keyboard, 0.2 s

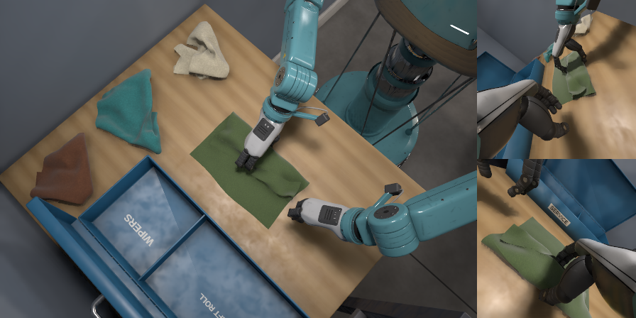R 57 904 291, 1 100 1, -69 2 -72, 61, tips 15 10 125, 21 86 125, 4 85 125. L 166 855 129, 1 100 0, 94 -1 -33, 30, tips 15 -25 124, 21 -69 126, 4 -70 125. Base. Camera 1773, 1 96 29, 100 -1 0

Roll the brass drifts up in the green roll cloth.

R> d2 f1 w2 x16 thumb 1 1 0 index 0 -1 0 middle 0 -1 0
